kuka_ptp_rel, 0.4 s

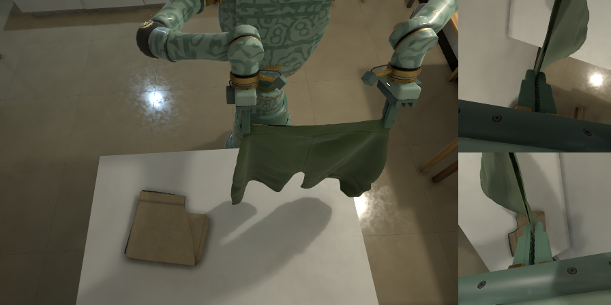R joints 101 28 -75 91 116 -119 11, 547 -124 556, 43 0 -90, 90 0 43, 3. L joints 134 40 -124 95 124 -79 -18, 547 238 556, 43 0 -90, -90 -1 -43, 3. Torso joints 479. Base. Camera 965 -146 1246, -45 -3 -89, 2 100 -4

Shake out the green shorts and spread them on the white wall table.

R: GRIP(0.0)
L: GRIP(0.4)
